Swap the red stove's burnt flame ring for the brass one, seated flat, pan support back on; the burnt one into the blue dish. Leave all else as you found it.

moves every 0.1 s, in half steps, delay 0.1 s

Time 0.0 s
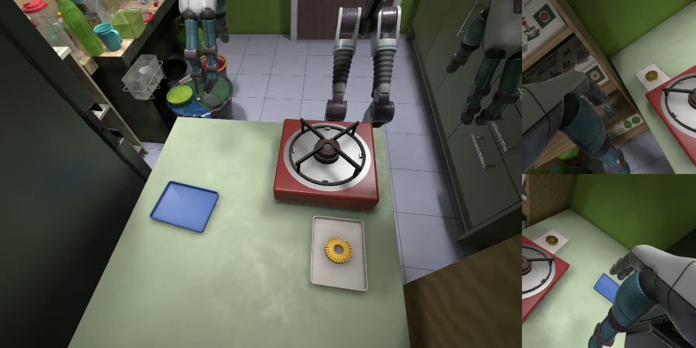C557 R469572375500600500486500401119t521486652i530630654m506630655e433530508 L588584347500600500514500599119t521514652i530370654m506370654e704555377

hold
R507504499500504500500t500503501i500497501m500496500 L493504498500504500500t500497501i500503501m500504500
R517514496499508498500t500507501i500493501m500493500 L483510495500508503500t500493501i500507501m500507500
R538528493497516497500t500510501i500490501m500490500 L467518488499516506500t500490501i500510501m500510500
R555540489496524495500t500510500i500490500m500490500 L452526482499524506500t500490500i500510500m500510500
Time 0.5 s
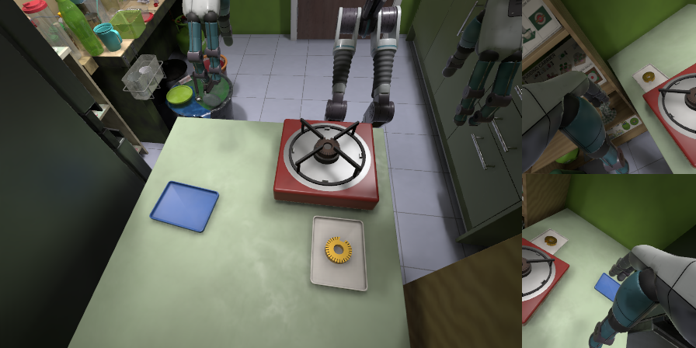C557 R470573374500600499483499401116t521490653i530625655m506626654e433529508 L587584347500600500517500599116t522510653i530374655m506374654e704556377

R567546487495530494500t500510500i500491500m500489500 L440532480498530507500t500490500i500509500m500511500
R572550488495532494500t500510500i500491500m500489500 L434536476499534508500t500490500i500509500m500511500e481534490
R575552488495534494500t500511500i500490500m500489500 L431536476500536510500t500490500i500510500m500511500e482534491
R575550488494534492500t500505500i500497500m500495500 L430536474502534512500t500495500i500503500m500505500e480538491
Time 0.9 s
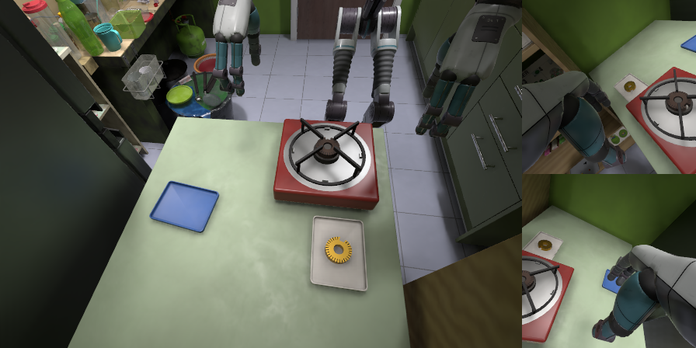C557 R483582372504600496464498407089t521503653i530612655m506612654e437517501 L575590343496600500536501593088t522497653i530388655m506388654e699562374

R574552486492534494500t500504500i500497500m500496500 L430536474500534513500t500496500i500503500m500504500e474542490
R574552486493534495500t500503500m500499500 L429538476502534512500t500497500m500501500e467542488
R574552486493534495500t500513500i500492500m500495500 L430538474500536510500t500487500i500509500m500505500e461542487
R575554488493534495500t500501500i500499500m500499500 L430540474502536512500t500499500i500501500m500501500e460540489
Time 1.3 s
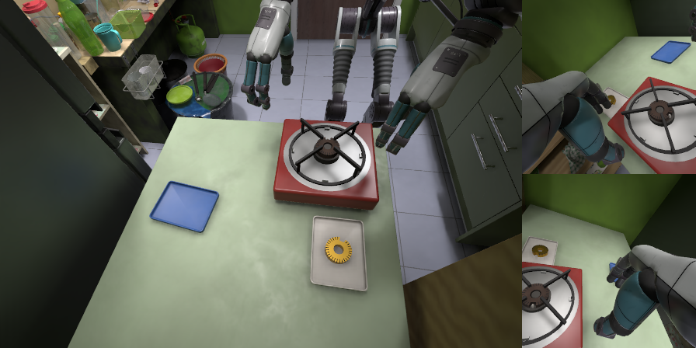C557 R499593369506599491442496419075t521510653i530607655m506606654e445504484 L560598338490599503558503581076t522490653i530393655m506394654e693569372

R571556489492532496500i500500499 L434542476502534512500t500496500i500503500m500502500
R565556488492530496500i500502500 L441542478503530510500t500505500i500498500m500499500
R549548491492526496500e537506406 L456540484503524507500m500499500
R532538495495518497500e510532436 L473530489502518506500
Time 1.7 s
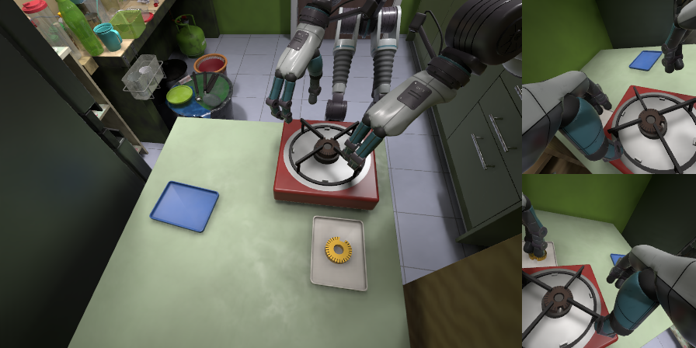C557 R513604366505599484425493435072t521512653i530604654m506604654e457496461 L546606334486599509576505565068t522485653i530397655m506397654e684577370

R514524499499510498500e492536465 L486520496499510506500
Lt500501500
hold
L501498502500500500500
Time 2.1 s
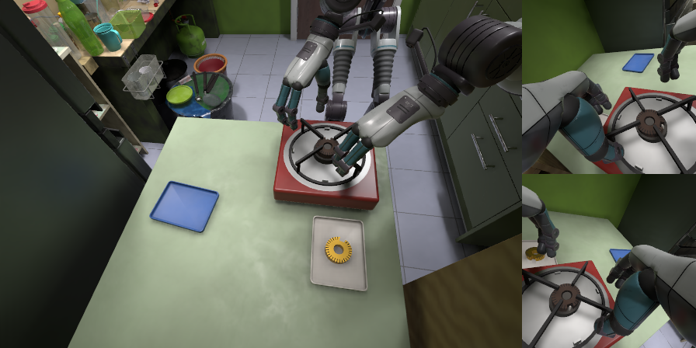C557 R517609365505598481419493442073t521512653i530605655m506604654e458501451 L542610333483598511581507558072t522488653i530396655m506396654e681581370

Rt500501500i500501500
R500504500t500504500i500497500m500496500 L500504500t500496500i500503500m500504500
R500508500t500508500i500494500m500493500 L502508499t500493500i500506500m500507500
R501512502t500510500i500490500m500490500 L502512499t500490500i500509500m500510500
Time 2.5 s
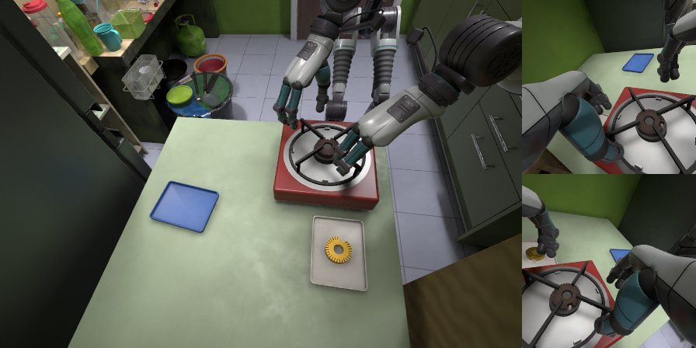C557 R518610365505598482419493442069t521514653i530603655m506602655e458501451 L543611333484598511581507558069t522487653i530398655m506398654e682581370

R503516500t500511500i500490500m500489500 L502516499t500489500i500510500m500511500
R503518500t500510500i500489500m500489500 L503518500t500490500i500511500m500511500
R503518500t500509500i500489500m500489500 L502518499t500491500i500511500m500511500
R501516502t500509500i500489500m500490500 L502516499t500491500i500511500m500510500
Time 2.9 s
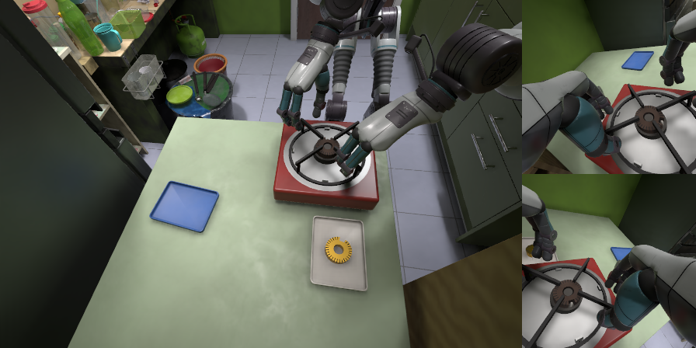C557 R518613365505598482419493442042t522527653i530590655m506588655e458502449 L543614333484598511581507558042t522474653i530411655m506412655e682583370

R500514500t500510500m500495500 L500514500t500490500m500505500
R500512500t500503500i500494500m500495500 L500512500t500496500i500506500m500505500
R500512500t500503500 L500512500t500496500
R500512500t500504500i500494500m500495500 L500512500t499495500i500505500m500505500
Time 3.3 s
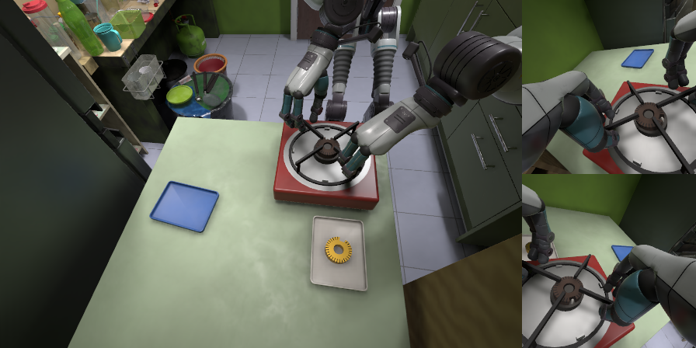C557 R518616365505598482419493442025t522536653i530580655m506581655e458504447 L543617332484598511581507558025t522465654i530420655m506420655e682584370

R500510500i500493500m500495500 L500510500i500507500m500505500
R500508500t500505500i500493500m500495500e495510497 L500508500t500494500i500507500m500505500e500496500
Rt500505500i500493500m500494500e489518499 L500506500t500494500i500507500m500505500
R500502500t500505500i500493500m500494500 Lt500494500i500508500m500505500
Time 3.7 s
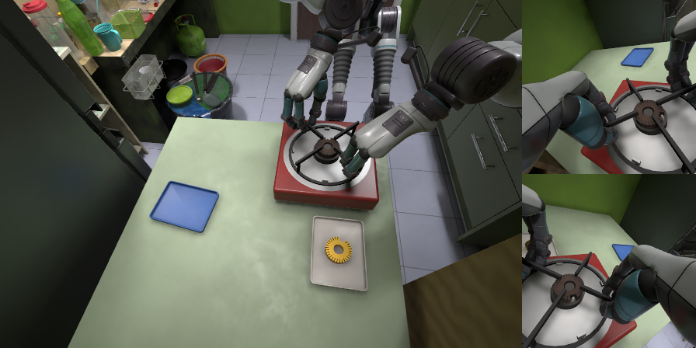C557 R518618365505598482419493442014t522540653i530573655m506574655e458505446 L543619332484598511581507558013t521460654i530428655m506426655e682585370

Rt499505500i500493499m500494500 Lt500494499i500505499m500506499
Rt499505500i500497499m500494500 Lt500494500i500502499m500506500
Rt500504499i500495498m500499499 Lt500498500i500504499m499500500
Rt501511496i500490497m500498498 Lt501491497i500510497m500501499
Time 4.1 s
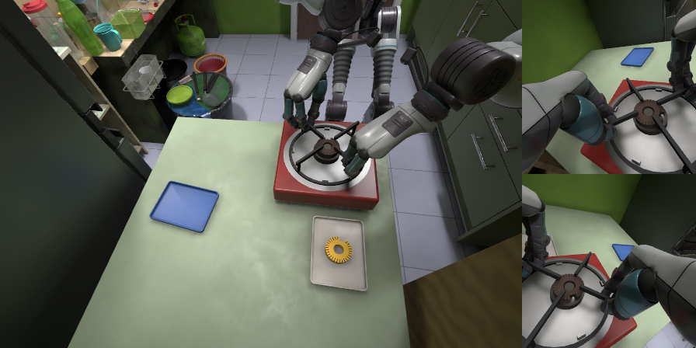C557 R518618365505598482419493442003t521544654i530567655m506568655e457507446 L543619332484598511581507558003t521455654i530432656m506432655e683585370

Rt502517494i499486495m500495497 Lt501484494i499515495m500504497
Rt502519493i499485494m500494497 Lt502480493i499517494m501506497
Rt502520493i499485494 Lt502480493
hold
R500500500
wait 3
R500484500 L498484501
R496466501 L497466503
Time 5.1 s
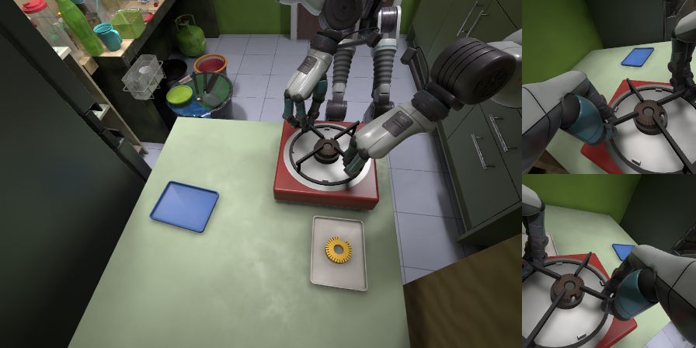C557 R518618365505598481419493442001t521545653i530566655m505567654e457507446 L543619332483598511581507558001t521454654i530434656m506433654e683585370

R479444506e476490553 L478444508
R457434514 L459434516
R430440521 L431438523
R412456525 L412456528e421470482
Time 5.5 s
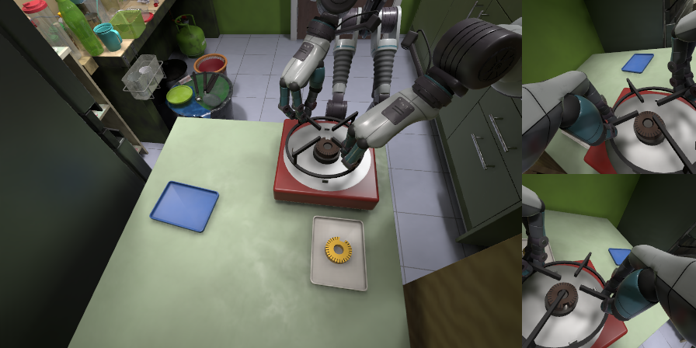C557 R514608366505598482419493442001t521545653i530566655m505567654e453505456 L539610333483598511581507559001t521454654i530434656m506433654e678580369

R402476528 L402474528e412474484
R401488527 L399486528e410480488
R400498530 L400498530500500500500e408490492
R400504530 L402506531e409496496
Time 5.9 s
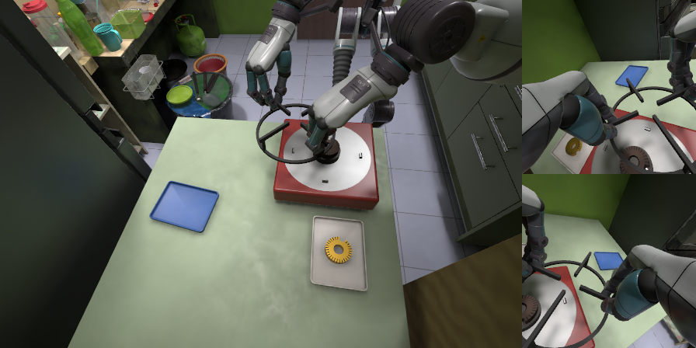C557 R495602372505598482419494442001t521545653i530566655m505567654e440514479 L520603339484598511581507559001t521454654i530434656m506433654e661575366

R405514529 L404516531e412502499
R411522526 L409520528e417506503
R424526521 L422526522e430510506
R437528518 L438528519e444510507
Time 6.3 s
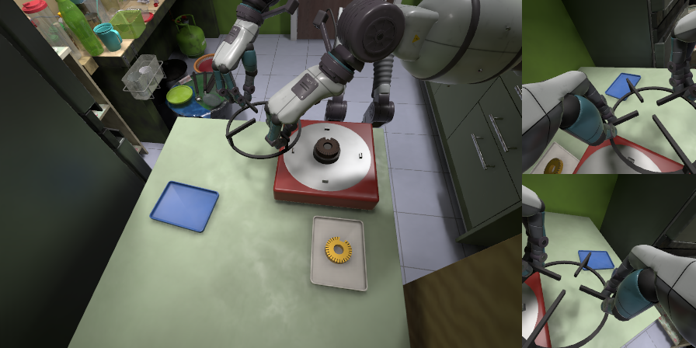C557 R478604377506598482419494441001t521545653i530566655m505567654e430538500 L503605345484598511581506559001t521454654i530434656m506433654e643575366

R450528515 L449528516
R450536515e502668537 L449534516
R441552517e514666545 L441552519
R440572518e523642548 L441570519
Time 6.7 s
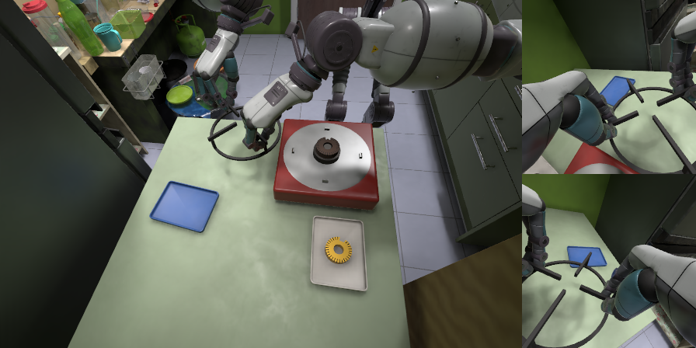C557 R464611381506598481419493441001t521545653i529566655m505567654e428571509 L489612348484598511581507559001t521454654i530434656m506433654e632577367

R453580515e524604542 L451580516
R470576511e519566533 L470576511e476518509
R487562506 L487564506e491500502
R496546501t502512496i500491497m500497499 L497548503t502488496i499510496m500502499e500498500
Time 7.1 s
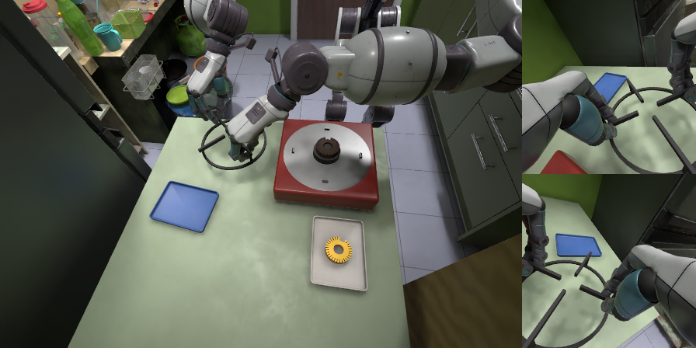C557 R454627384506598482419494442001t521545653i529566655m505567654e433595518 L478628352484598511581506559001t521454654i530434656m506433654e623584370

R500536500t500502500i500498500m500499500 L501538502t500498500i500502500m500501500
R502526499t500499500i500501500m500501500 L501528502t500501500i500499500m500499500
L500514500
R501504502t500500499i500501499m500501499 Li500499500m500499500
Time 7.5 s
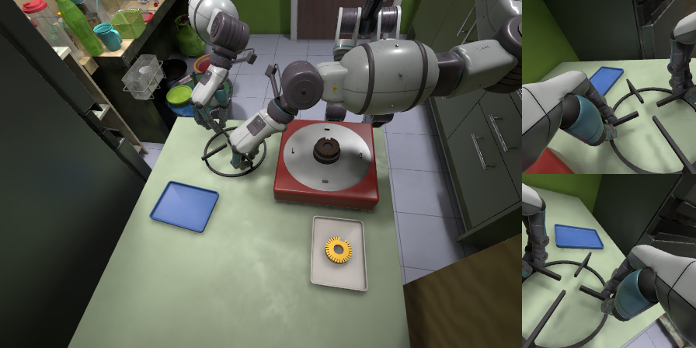C557 R453634384505598481419493442003t521544654i530567656m505567655e434598520 L478635352484598511581507559003t521456654i530433656m506432654e623585370

Rt500499500i500501500m500501500 Lt500500499i500499500m500498500
Rt500496500i500504500m500505500 Lt500504500i500496500m500496500
Rt500494500i500510499m500509500 Lt500507499i500488500m500492500
Rt501496500i500508499m500507500 Li500490500
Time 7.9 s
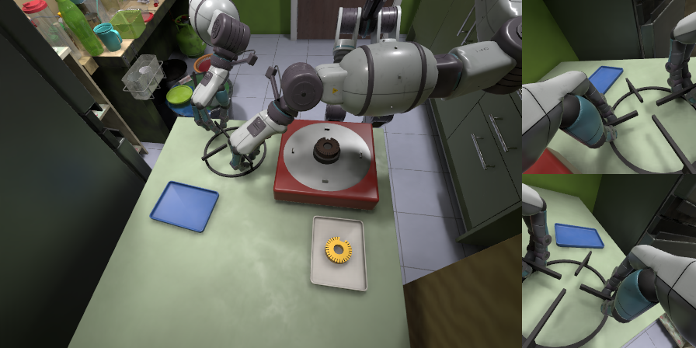C557 R453635384505598481419493442007t521542653i530569655m505570654e434598520 L478636352484598511581507558007t521458654i530431656m506430654e623585370

Rt501499500i500504500 Lt500501500i500496499m500497501
Ri500501500 L500498500
R498488501t500497500i500504500m501504500 L500486500t501501500i500498499m500496500
R500474500t500493500i500507500m501507500 L502470499t500506500i500494500m500493500
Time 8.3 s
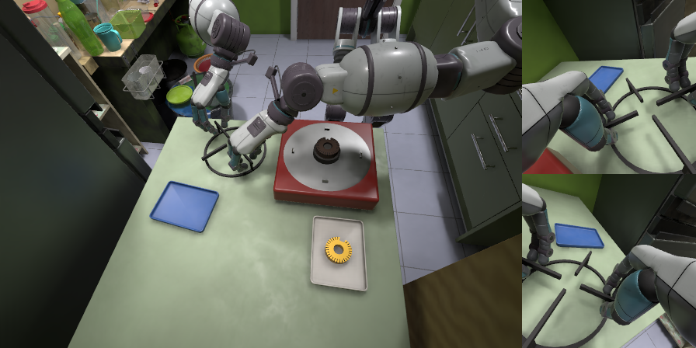C557 R453635384505598481419493442018t521539653i530577655m505577654e434598520 L478636352484598511581507558018t521462653i530423655m506424655e623585370

R511462494t500490500i500510500m500510500 L509450492499500498500t500509500i500491500m500490500
R526458487501500502500t500489500i500510500m500510500 L517438483497502497500t500511500i500489500m500489500
R531464485t500489500i500511500m500511500 L519448476t500511500i500489500m500489500e514462491
R526480487503498500500t500489500i500511500m500511500 L518472478499502498500t500511500i500489500m500489500e513476494
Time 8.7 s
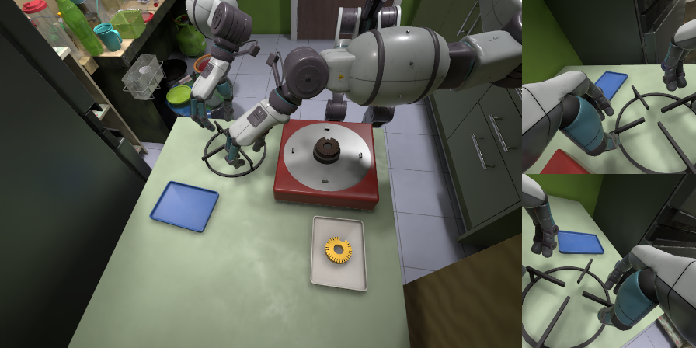C557 R456628383504598482419493442042t521527653i530589655m506589654e432592517 L480625350485598510581507558041t521472653i530411655m506411655e624580369

R522490490t500490500i500510500m500510500 L518490481499502498500t500511500i500490500m500490500
R520492489 L516492482
R521490488501500502500e486390473 L518492480499502498500
R521490491e489346465 L518490481
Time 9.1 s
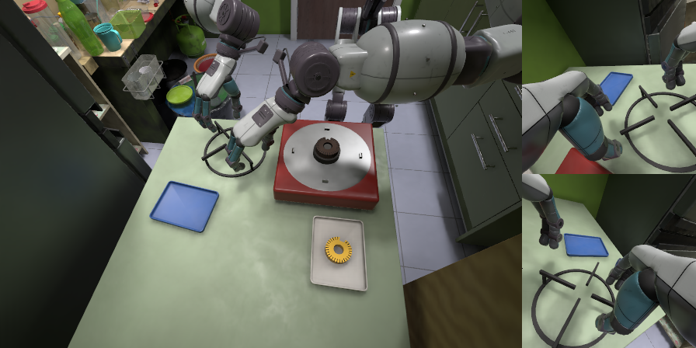C557 R461625381505598483420493441064t521516653i530600655m506600654e429579511 L484623345485599509582507557064t521484653i530400655m506400655e627577368

R519488492e499350467 L518490481
R524492491502498499500 L518490481499502498500
R533488484503498500500 L526492469
R549482475503498500500 L539490453497502497500
